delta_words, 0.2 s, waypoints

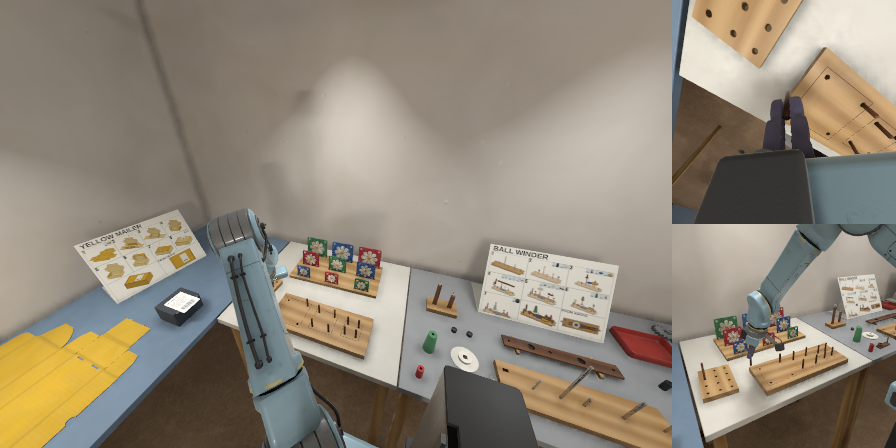R -277 681 678, -11 96 24, 90 0 43, 6. Base. Camera 817, 0 50 87, 100 0 0

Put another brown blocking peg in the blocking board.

R right 41 near 33 tipaway 0 close 6 B500500500
